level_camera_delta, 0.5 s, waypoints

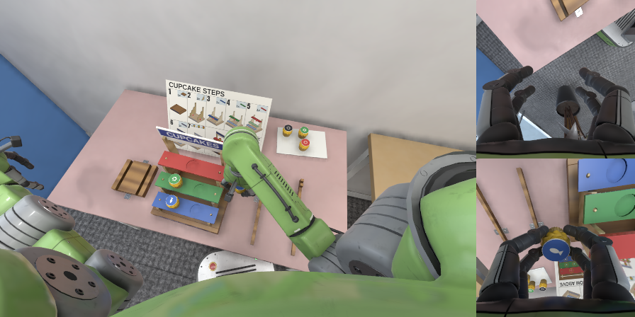R 8 638 241, 1 100 2, -93 0 37, 21, tips 18 -17 146, 18 20 146, -18 17 146, -18 -19 146. L -615 560 234, 0 100 0, 67 0 -74, 71, tips 18 44 146, 18 -43 147, -18 -44 147, -18 44 146. Base. Camera 825, 0 88 48, 100 0 0

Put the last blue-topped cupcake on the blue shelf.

R416533421499489500499t500500500i500500500m500499500r500501500 L500500500500500500501t500500500i500499500m500500500r500500500 B500500500
